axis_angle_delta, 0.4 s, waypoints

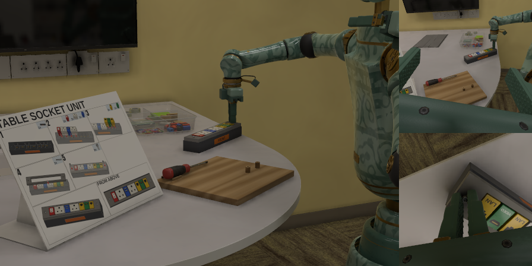R 482 -528 61, -2 -1 -100, -25 97 0, 8. L 221 306 445, 53 -85 -7, -82 -48 -30, 110. Base. Camera 608 1715 545, 0 -97 -23, -100 0 0

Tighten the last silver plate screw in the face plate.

right position: 0.0 0.0 0.1; rotation: -0.01 0.03 1.00 10.0; gripper: 1.8
left position: 0.0 0.0 0.0; rotation: -0.18 -0.37 -0.91 0.4
base: 0.0 0.0 0.0
